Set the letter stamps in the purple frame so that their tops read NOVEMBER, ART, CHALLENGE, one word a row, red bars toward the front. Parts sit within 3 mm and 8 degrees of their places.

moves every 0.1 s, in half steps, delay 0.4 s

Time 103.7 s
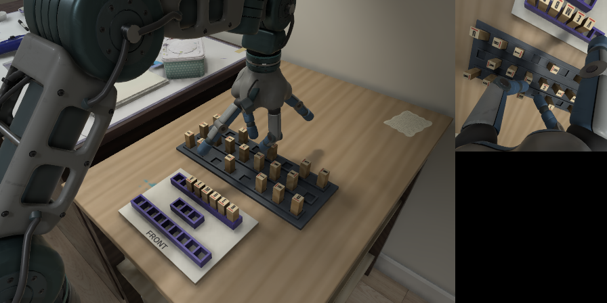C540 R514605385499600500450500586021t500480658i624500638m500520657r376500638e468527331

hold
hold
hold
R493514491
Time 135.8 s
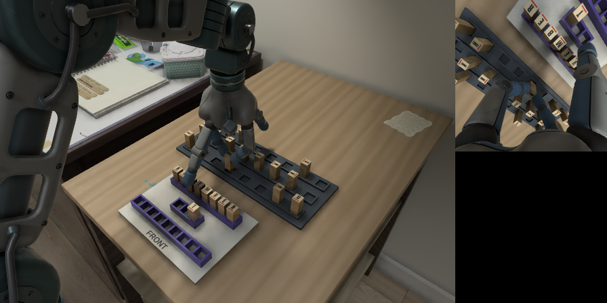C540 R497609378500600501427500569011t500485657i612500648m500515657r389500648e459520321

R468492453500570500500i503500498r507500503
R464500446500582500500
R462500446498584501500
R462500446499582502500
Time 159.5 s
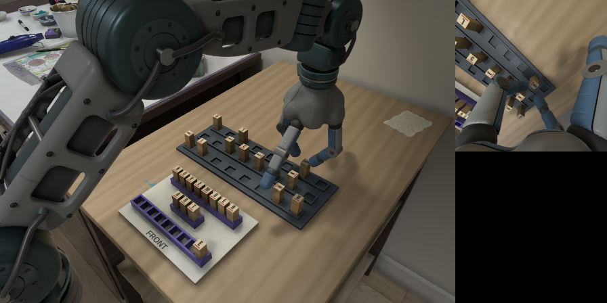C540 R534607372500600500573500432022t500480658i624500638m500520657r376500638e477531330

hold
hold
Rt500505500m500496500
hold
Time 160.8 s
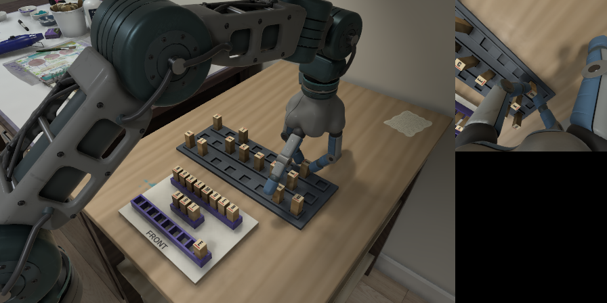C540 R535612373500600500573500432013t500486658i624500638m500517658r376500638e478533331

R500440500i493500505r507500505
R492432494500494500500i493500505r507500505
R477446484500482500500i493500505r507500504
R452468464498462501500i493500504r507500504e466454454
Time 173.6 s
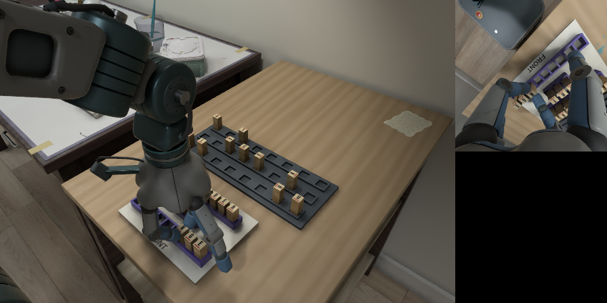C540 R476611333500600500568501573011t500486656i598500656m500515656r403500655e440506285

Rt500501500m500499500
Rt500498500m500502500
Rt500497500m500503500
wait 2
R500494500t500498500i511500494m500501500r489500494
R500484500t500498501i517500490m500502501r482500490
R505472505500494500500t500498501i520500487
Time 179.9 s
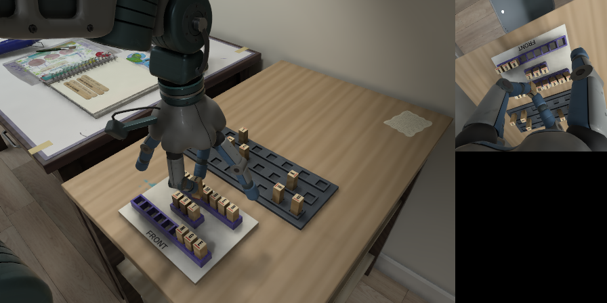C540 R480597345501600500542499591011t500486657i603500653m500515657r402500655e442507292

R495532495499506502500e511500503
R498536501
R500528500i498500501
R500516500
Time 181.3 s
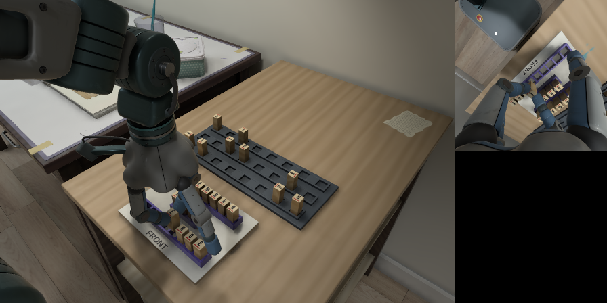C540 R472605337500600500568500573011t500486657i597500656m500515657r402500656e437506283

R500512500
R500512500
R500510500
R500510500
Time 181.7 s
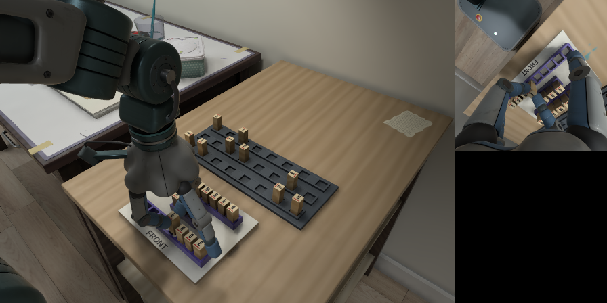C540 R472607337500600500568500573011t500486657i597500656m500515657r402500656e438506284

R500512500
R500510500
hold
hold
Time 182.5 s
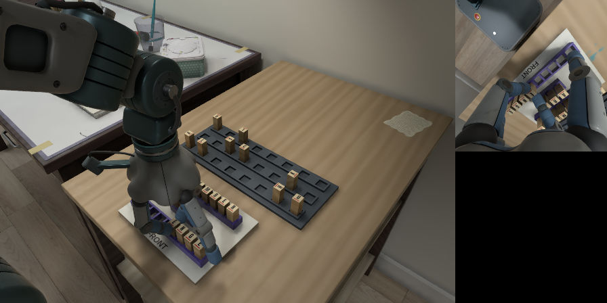C540 R472611337500600500568500573011t500486657i597500656m500515657r402500656e439506286

hold
hold
R500496500t500498500i511500494r489500494
R500486500i515500491m500501500r482500490
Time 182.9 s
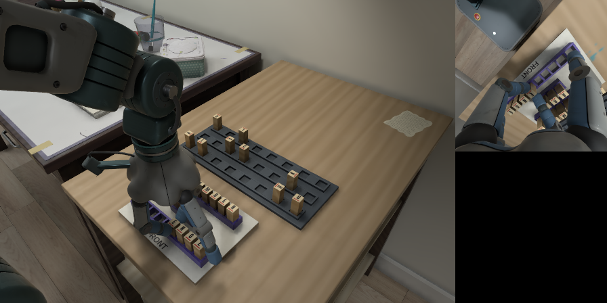C540 R472612337500600500568500573014t500484657i597500656m500517657r402500656e439506287

R501474502500496500500i516500490r482500489
R505466511500484500500t500499501i514500490r485500489
R512468528500466500500i512500491r490500492
R520482548500438500500i510500492r493500494
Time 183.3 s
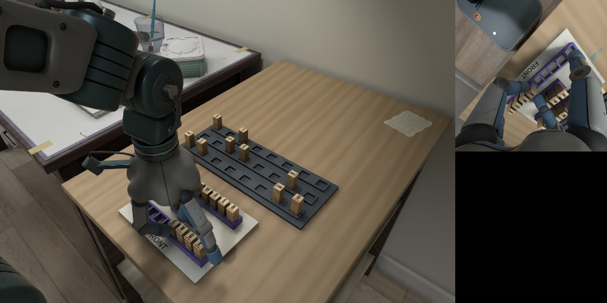C540 R472611337500600500568500573019t500481657i602500654m500519657r398500653e439506286

R528494563500416500500r496500496
R532500570500408500500r498500498
R532500570500408500500
R530500570500408500500i501500499r499500499
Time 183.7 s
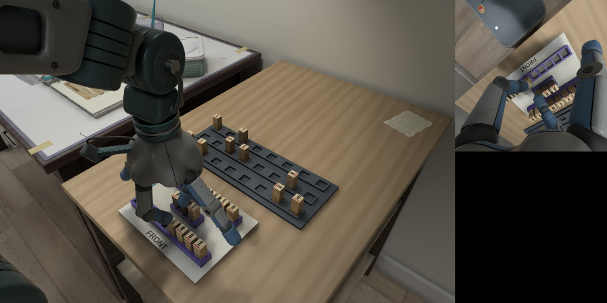C540 R474605341500600500554500584021t500480658i619500642m500520657r379500641e439506286

R530500570501406498500
R530500570501406498500
R530500568502408499500
R532500570502408499500
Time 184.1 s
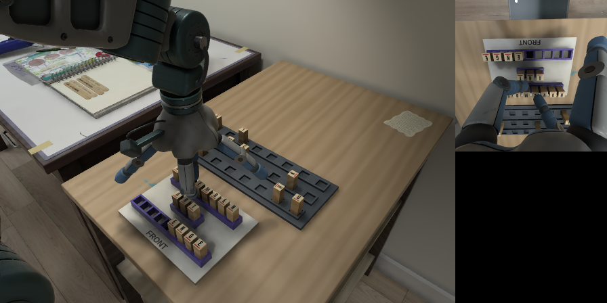C540 R481604355499600499490500600021t500480658i623500639m500520657r377500638e445508298

R532500570501406498500
R530500570501406498500
R530500570501408498500
R532500568502408499500
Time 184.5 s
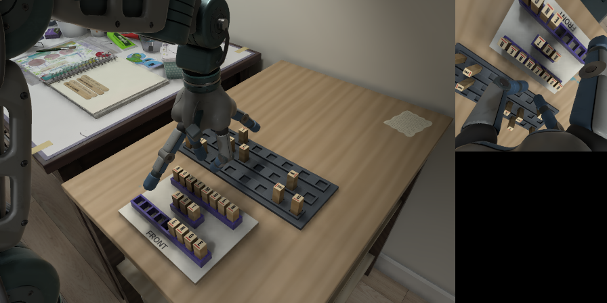C540 R487604370499600500429499571021t500480658i624500638m500520657r376500638e451512311

R530500568502408499500
R530502570501406498500e525548559
R529502567501410498500
R526500555502424499500
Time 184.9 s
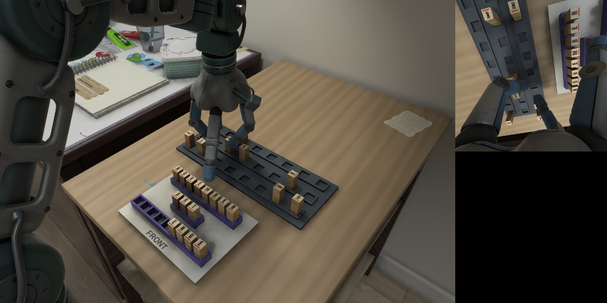C540 R494604385499600500400499510021t500480658i624500638m500520657r376500638e457519324

R521502544502442499500
R513508530501462498500
R506510515499480498500
R502506506
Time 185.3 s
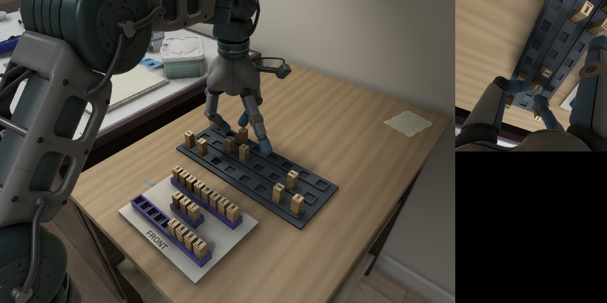C540 R500604399499600500416499446021t500480658i624500638m500520657r376500638e462528337

hold
R502500499502500499500
hold
hold
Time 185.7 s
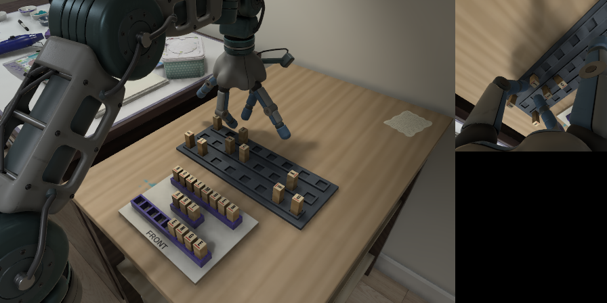C540 R502606404500600499432499427021t500480658i624500638m500520657r376500638e464533344

R506512492
R513524486
R513528488
R505524495
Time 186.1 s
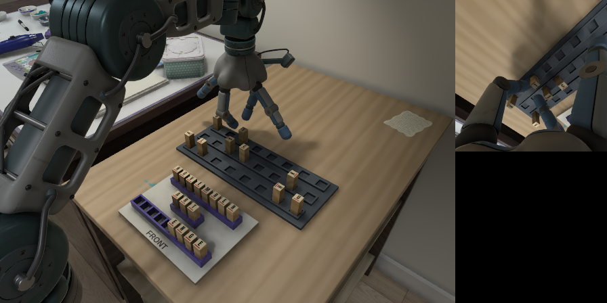C540 R503606404500600500432500427021t500480658i624500638m500520657r376500638e464534344

R499514498
R500504500
R500500500
hold
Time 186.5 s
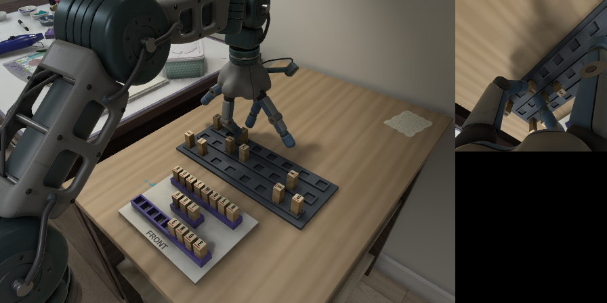C540 R505611402500600500432500427021t500480658i624500638m500520657r376500638e465534343

Rt500506500m500496501
hold
Rt500506499m500495500
Rt500504500
Rt500504498i499500501m500493497r501500501
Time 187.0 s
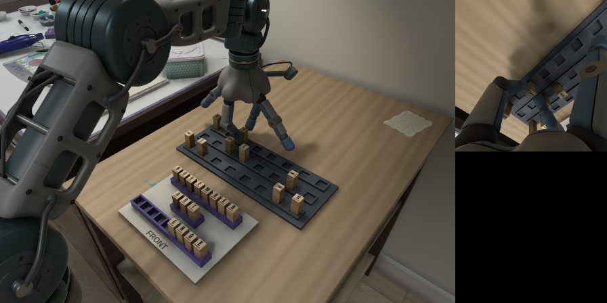C540 R505612402500600500432500427021t500480658i624500638m500520657r376500638e466535343

Rt500507496i493500506m500487493r503500503
R500498500t500510494m500483491r506500505
R500492500i493500506r507500505
R500478500i493500505r507500505
R500452500i493500505r507500505
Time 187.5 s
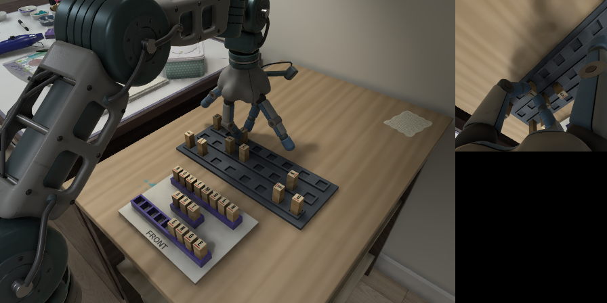C540 R505612402500600500432500427013t500486658i624500638m500517658r376500638e466535342

R499430498500502500500i493500505r507500505
R493436491500514500500i493500505r507500504
R488456480498530501500i493500505r507500504
R476480461498556501500i493500504r506500504
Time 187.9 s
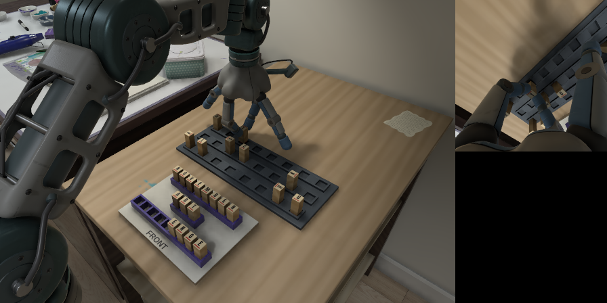C540 R505610402500600500432500427011t500486657i616500645m500516658r383500644e465534342

R468492445500580500500
R463498436500592500500
R463498436501592502500i496500502m500484491r505500503
R462500438499592502500
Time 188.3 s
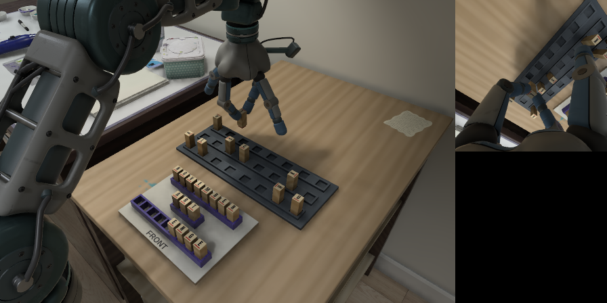C540 R504598400500600500424500435011t500486657i608500651m500516658r391500649e463529340

R461500436499594502500i496500502r506500503e475470441
R461500436498594501500i497500501r505500503e474474439
R463498436500592500500
R464498438501592502500
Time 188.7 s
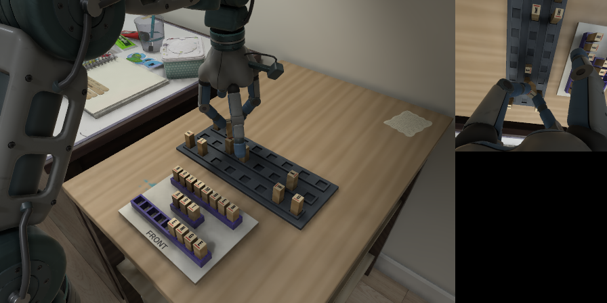C540 R496597388501600501400501491011t500486657i602500654m500516657r396500652e458519327

R464500438499594502500
R463500436499594502500
R461500436499592502500
R461500436499592502500
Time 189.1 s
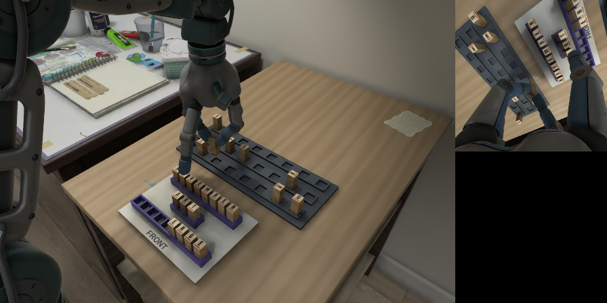C540 R488597374501600501418501557011t500486657i598500655m500516657r402500655e452513314

R464500438501594502500
R464498438500594500500
R464498438499590502500
R469500449499578502500
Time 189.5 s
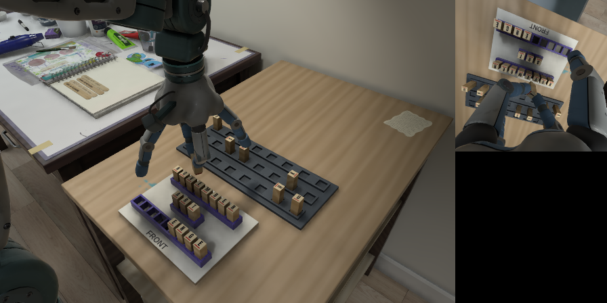C540 R480597361501600500472500596011t500486657i598500655m500516657r402500656e445508302

R476500459499564502500
R484504471499542502500
R491512484500524500500
R496524493500510500500
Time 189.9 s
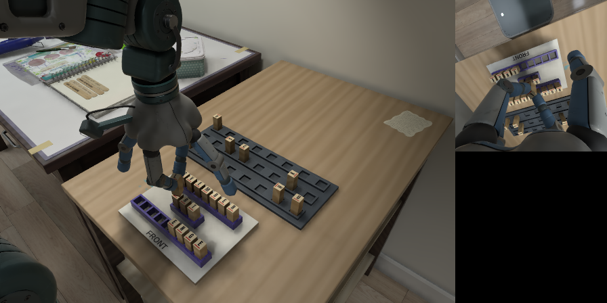C540 R472597347501600501539499592011t500486657i598500655m500516657r402500656e438506289

R498534499
R500532500
R500524500
R500512500500500500500
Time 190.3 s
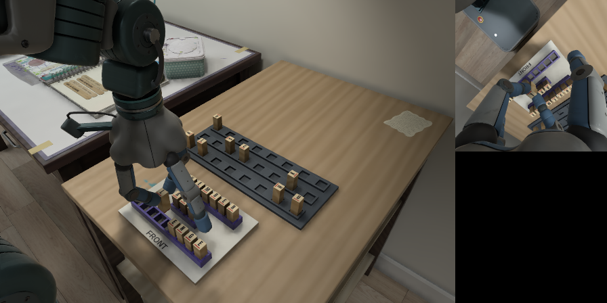C540 R469598341500600500567499574011t500486657i598500655m500516657r402500656e435506283

hold
hold
hold
Rt500509496i507500497r493500497
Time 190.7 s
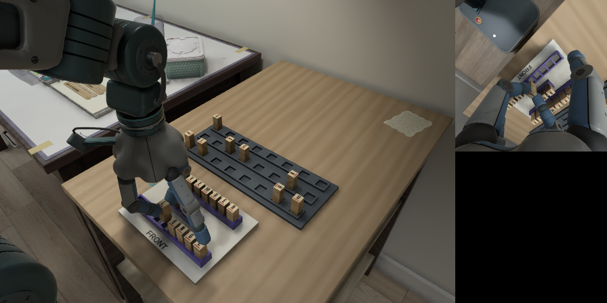C540 R468604341500600500568500573011t500486657i598500655m500516657r402500656e436506285

hold
Ri507500496r493500496
Ri506500496r495500497
Ri506500496
Ri506500496r494500496
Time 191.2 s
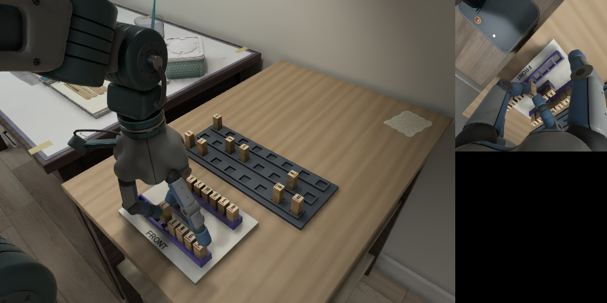C540 R468605341500600500568500573011t500486657i601500654m500516657r399500655e436506285

Ri506500496
Ri506500496r496500497
hold
hold
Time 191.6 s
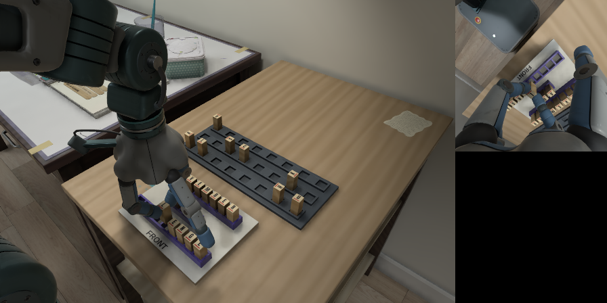C540 R468605341500600500568500573011t500486657i609500650m500515657r393500651e436506285

R500502500
R500506500
R499510498
R499512498
R500512500
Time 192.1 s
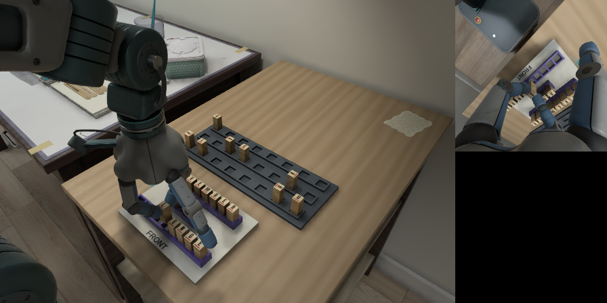C540 R468605341500600500568500573011t500486657i615500646m500515657r388500648e436506285

R500510500
R500510500
R500512500
R500512500
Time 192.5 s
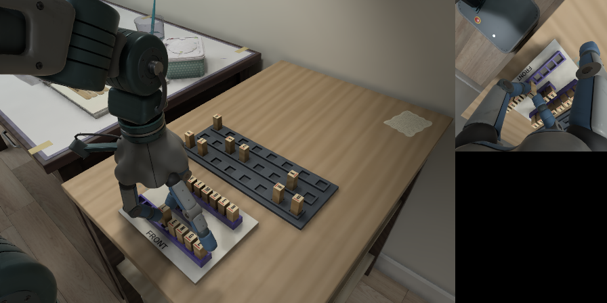C540 R468607340500600500568500573011t500486657i615500645m500515657r388500648e437506286

R500512500
R500512500
R500510500
hold
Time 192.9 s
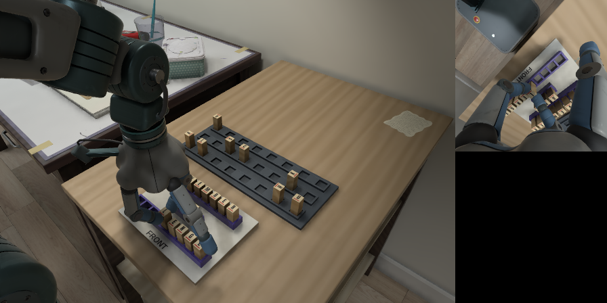C540 R468609340500600500568500573011t500486657i615500645m500515657r388500648e437506287

hold
Rt500508496i504500496m500486492r495500496
Rt500504498i502500498m500494497r498500498
Rt500499500i499500501m500501500r501500501
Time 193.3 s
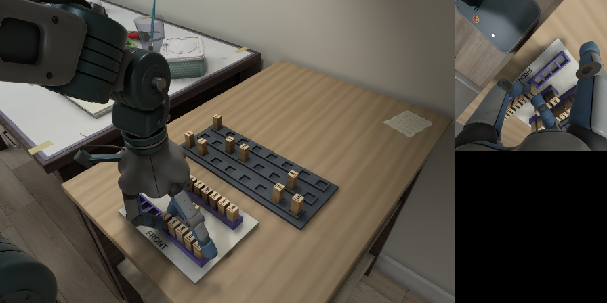C540 R468611340500600500568500573011t500486657i615500645m500515657r388500648e438506289

Rt500497500i498500502m500503500
Rt500496500m500504500r502500502
hold
Rt500497500i502500499m500501500r498500498
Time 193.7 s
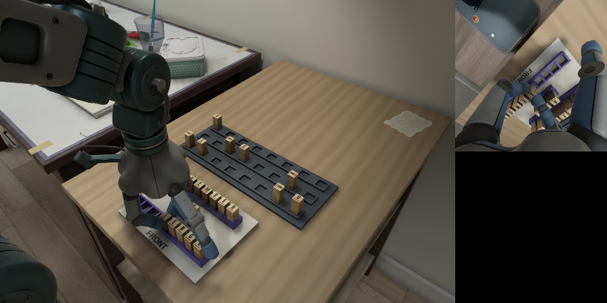C540 R468612340500600500568500573011t500486658i617500643m500516657r386500646e438506289

Ri505500496r493500495
Ri506500495r491500493
R500492500i506500495m500501500r491500493
R500480500
